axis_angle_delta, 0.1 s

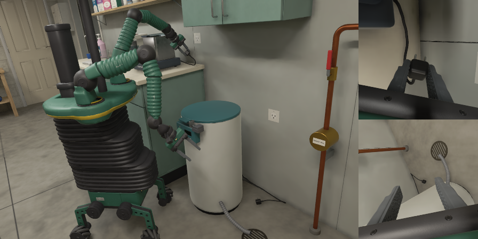R 535 -164 618, 62 19 -76, -66 -39 -64, 62. L 411 717 1008, 42 52 -75, 70 34 63, 31. Base. Camera 730 -1300 1260, -20 91 -36, 98 17 -11

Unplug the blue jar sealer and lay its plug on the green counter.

right position: 0.0 0.0 0.0; gripper: 6.3
left position: -0.6 -0.5 -2.0; rotation: -0.57 -0.42 0.71 13.6; gripper: 0.0
